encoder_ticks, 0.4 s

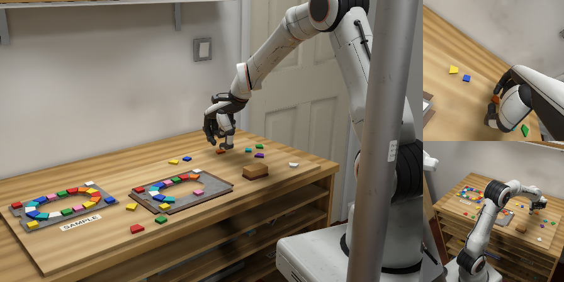R joints -5 27 99 8 21 -25, 734 95 44, -1 0 -100, 98 21 -1, 16, tips 24 40 154, 24 93 156, 9 62 105, -14 57 94, -30 55 85. Torso joints 447. Base. Camera -536 608 550, 88 -34 -33, -36 -93 -1
1993,2354,3173,2144,2290,1769,16,24,40,154,24,93,156,9,62,105,-14,57,94,-30,55,85,447,0,0,2048

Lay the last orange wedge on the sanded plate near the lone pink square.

2017,2413,3111,2172,2293,1724,16,24,40,155,24,93,156,8,62,105,-14,57,93,-30,55,85,447,0,0,2048
